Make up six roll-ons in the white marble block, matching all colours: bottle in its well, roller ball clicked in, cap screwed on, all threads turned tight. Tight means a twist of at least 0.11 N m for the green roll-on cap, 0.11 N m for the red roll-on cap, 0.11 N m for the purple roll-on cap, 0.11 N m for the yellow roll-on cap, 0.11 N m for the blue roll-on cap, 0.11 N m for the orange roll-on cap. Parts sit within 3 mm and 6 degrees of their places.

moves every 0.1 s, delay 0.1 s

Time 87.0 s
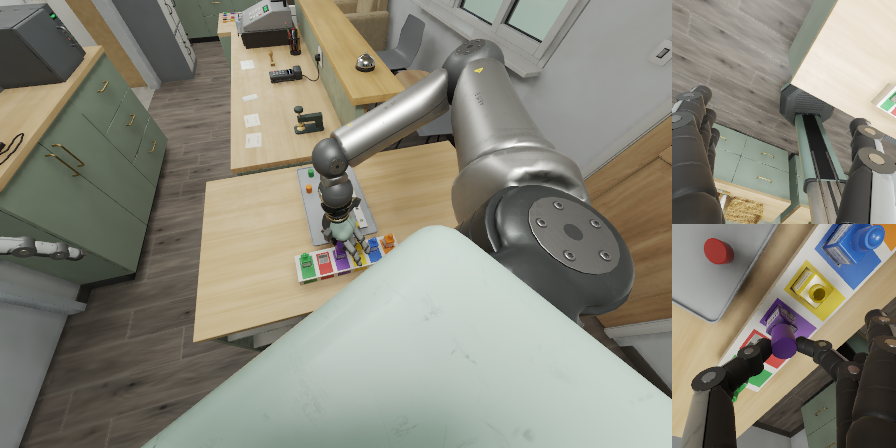C557 R505650327505600496578493438019t500481644i523581644m500517646r477579645e562546355 L382580275500600500579500561126t500576645i523426647m500426647r477426647e384496201 E462557

R501501500500554500500
R501500500500554499500
R501501499500555499500e510504498
R502501499500555500500
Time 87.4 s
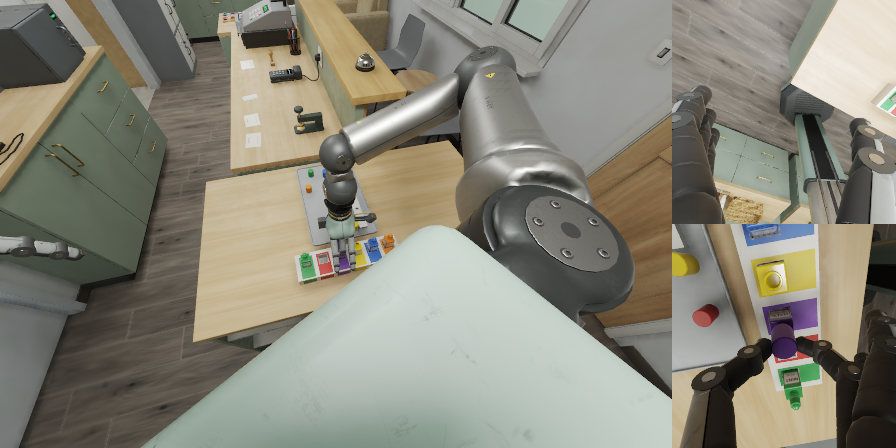C557 R505650327501600493506493400019t500481644i523581644m500517646r477579645e568548354 L382580275500600500579500561126t500576645i523426647m500426647r477426647e384496201 E462557

R502500499500554500500
R502500499500555500500e509503497
R501501499500554500500
R501500499500555500500
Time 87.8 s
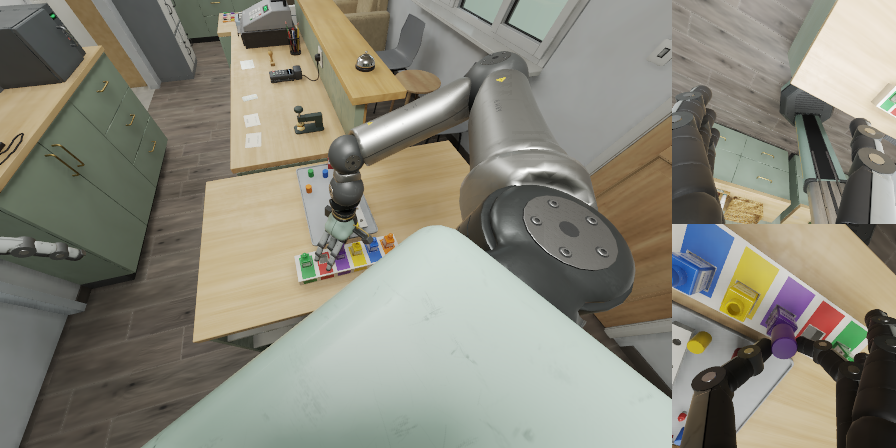C557 R505650327495600495431493428019t500481644i523581644m500517646r477579645e573549352 L382580275500600500579500561126t500576645i523426647m500426647r477426647e384495201 E462557

R502500499500555499500
R502501499500555499500e498501501
R501501499501555500500e493497502
R501500499501555500500
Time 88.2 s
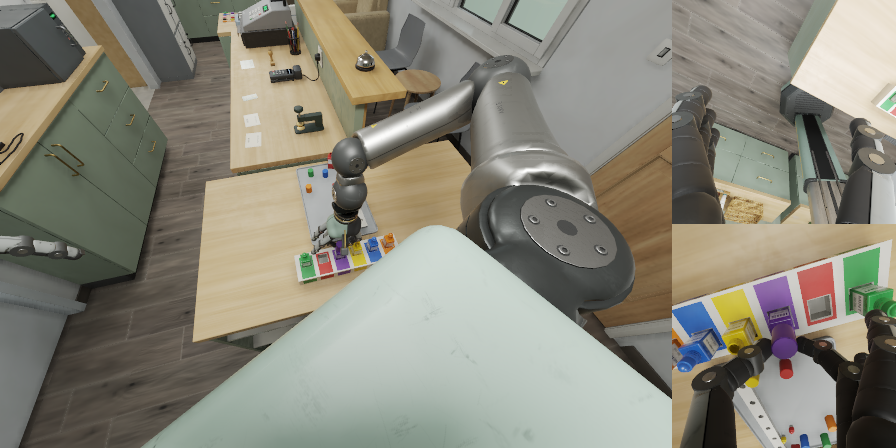C557 R505650328493600500400493504018t500481644i523581644m500517646r477579645e574551352 L382580275500600500579500561126t500576645i523426647m500426647r477426647e384496201 E462557

R501500499500553500500e491499503
R501501499500542500500
R501500499500529500500
R501500499500515500500
